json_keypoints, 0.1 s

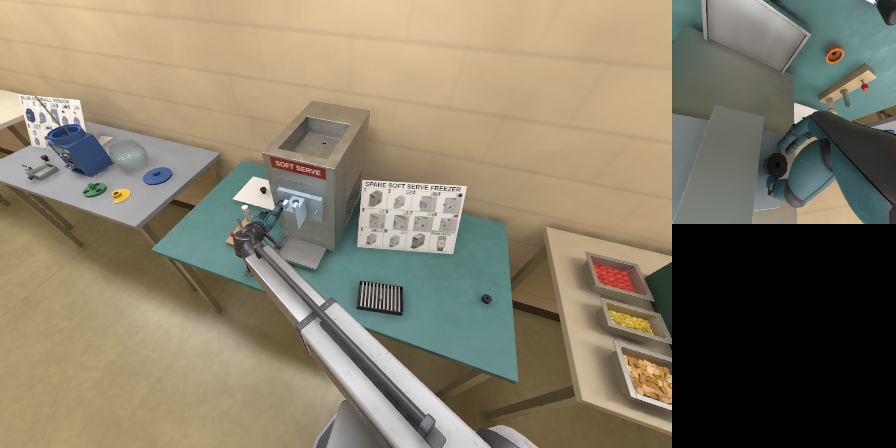R 600 649 265, 97 -9 21, 23 47 -85, 39, tips 15 20 122, 24 74 123, 6 75 123, -8 31 78, -18 32 69. Base. Head 21 48. Camera 26 202 961, 62 24 -75, 36 -93 0
{"arm": {"points": [483.6, 660.4, 240.1, 593.7, 635.4, 290.4, 607.2, 663.3, 240.0], "thumb": [14.9, 20.4, 122.0], "index": [23.7, 74.2, 122.7], "middle": [6.1, 75.1, 122.6], "ring": [-8.4, 31.2, 78.0], "little": [-18.2, 32.5, 69.4]}, "base": [0.0, 0.0, 0.000], "head": [0.370, 0.846]}

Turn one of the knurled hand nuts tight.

{"arm": {"points": [485.1, 645.9, 241.7, 596.7, 644.5, 294.7, 608.5, 648.7, 236.7], "thumb": [15.2, 19.8, 122.0], "index": [23.7, 73.5, 122.6], "middle": [6.0, 75.6, 122.6], "ring": [-8.4, 31.3, 78.2], "little": [-18.2, 32.2, 71.0]}}
